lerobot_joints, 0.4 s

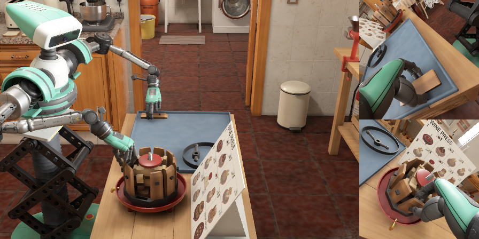R joints 55 94 -46 125 73 -54 30, 467 -338 161, 3 -1 -100, 99 14 3, 10, tips 15 31 124, 24 56 125, 7 56 126, -10 43 56, -22 42 51. L joints 58 86 -70 106 121 -58 -78, 396 320 22, 0 -1 -100, -15 99 -1, 44, tips 15 -16 125, 24 -75 125, 7 -75 125, -10 -40 66, -21 -40 59. Torso joints 228. Base. Camera 900 -1619 1030, -16 87 -46, 98 18 0
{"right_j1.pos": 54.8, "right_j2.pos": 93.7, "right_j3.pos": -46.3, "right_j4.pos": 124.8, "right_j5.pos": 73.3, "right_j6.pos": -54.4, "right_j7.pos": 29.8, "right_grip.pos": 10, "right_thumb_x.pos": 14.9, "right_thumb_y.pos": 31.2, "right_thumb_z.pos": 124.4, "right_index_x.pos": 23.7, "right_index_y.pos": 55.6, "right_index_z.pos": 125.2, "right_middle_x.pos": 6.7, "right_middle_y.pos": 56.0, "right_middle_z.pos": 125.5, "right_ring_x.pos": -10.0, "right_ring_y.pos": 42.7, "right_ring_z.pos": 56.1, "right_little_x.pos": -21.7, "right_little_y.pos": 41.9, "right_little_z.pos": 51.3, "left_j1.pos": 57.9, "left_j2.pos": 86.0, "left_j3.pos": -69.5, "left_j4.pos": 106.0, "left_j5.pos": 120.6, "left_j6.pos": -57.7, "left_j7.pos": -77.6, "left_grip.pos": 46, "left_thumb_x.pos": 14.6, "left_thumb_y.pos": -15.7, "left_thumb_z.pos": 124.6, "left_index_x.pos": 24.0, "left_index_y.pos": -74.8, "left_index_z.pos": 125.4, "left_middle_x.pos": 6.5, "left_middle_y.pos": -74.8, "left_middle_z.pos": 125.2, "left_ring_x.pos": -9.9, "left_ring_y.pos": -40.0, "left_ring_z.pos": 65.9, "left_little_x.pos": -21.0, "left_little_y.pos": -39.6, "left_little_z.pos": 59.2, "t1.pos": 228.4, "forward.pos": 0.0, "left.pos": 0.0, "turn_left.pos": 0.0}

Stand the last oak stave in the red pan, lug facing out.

{"right_j1.pos": 56.7, "right_j2.pos": 93.3, "right_j3.pos": -43.7, "right_j4.pos": 124.9, "right_j5.pos": 76.1, "right_j6.pos": -58.2, "right_j7.pos": 28.9, "right_grip.pos": 24, "right_thumb_x.pos": 14.9, "right_thumb_y.pos": 24.2, "right_thumb_z.pos": 124.4, "right_index_x.pos": 23.7, "right_index_y.pos": 65.6, "right_index_z.pos": 125.6, "right_middle_x.pos": 6.7, "right_middle_y.pos": 65.9, "right_middle_z.pos": 125.7, "right_ring_x.pos": -10.0, "right_ring_y.pos": 41.7, "right_ring_z.pos": 58.6, "right_little_x.pos": -21.6, "right_little_y.pos": 41.9, "right_little_z.pos": 52.8, "left_j1.pos": 57.8, "left_j2.pos": 85.9, "left_j3.pos": -69.6, "left_j4.pos": 105.8, "left_j5.pos": 120.9, "left_j6.pos": -57.7, "left_j7.pos": -77.9, "left_grip.pos": 27, "left_thumb_x.pos": 16.2, "left_thumb_y.pos": -28.2, "left_thumb_z.pos": 122.2, "left_index_x.pos": 23.5, "left_index_y.pos": -68.0, "left_index_z.pos": 124.4, "left_middle_x.pos": 6.0, "left_middle_y.pos": -68.0, "left_middle_z.pos": 123.4, "left_ring_x.pos": -10.0, "left_ring_y.pos": -39.9, "left_ring_z.pos": 65.5, "left_little_x.pos": -20.9, "left_little_y.pos": -39.6, "left_little_z.pos": 58.2, "t1.pos": 228.3, "forward.pos": 0.0, "left.pos": 0.1, "turn_left.pos": 0.0}
